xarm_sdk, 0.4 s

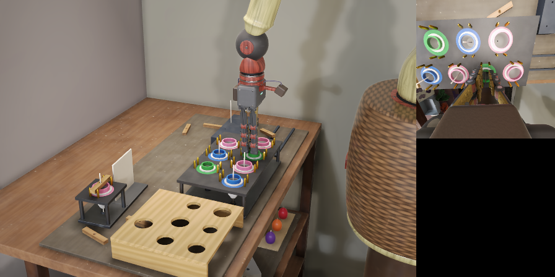R 458 -13 112, -3 0 -100, 0 -100 0, 16. Base. Camera 89 1158 687, 36 -84 -41, -92 -39 0
arm.set_servo_cartesian([458.5, -13.2, 111.6, 179.7, 1.6, 0.3])
arm.set_gripper_position(102)
base.move(0.0, 0.0, 0.0)

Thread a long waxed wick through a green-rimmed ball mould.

arm.set_servo_cartesian([459.3, -15.4, 131.6, 179.9, 1.2, 0.3])
arm.set_gripper_position(103)
